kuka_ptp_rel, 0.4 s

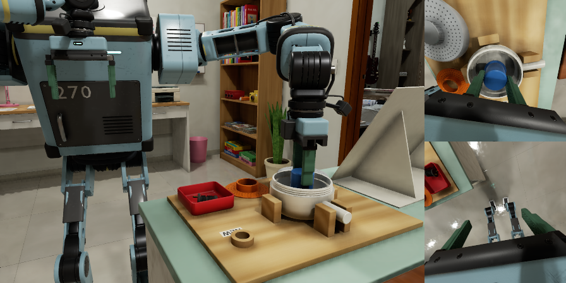R joints 127 11 -78 123 -75 97 -66, 299 1 253, 0 0 -100, 0 -100 0, 110. L joints -44 121 54 89 99 -71 102, 528 431 94, -1 1 -100, 97 -23 -1, 45. Torso joints 389. Base. Camera 1043 99 297, -94 26 -22, 27 96 0

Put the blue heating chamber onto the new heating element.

R: PTP_REL {A1 -0.02, A2 0.00, A3 -0.02, A4 -0.08, A5 -0.02, A6 0.01, A7 -0.08}
L: PTP_REL {A1 -0.62, A2 0.19, A3 -0.27, A4 -0.14, A5 -0.14, A6 0.81, A7 0.06}
L: GRIP(35.0)
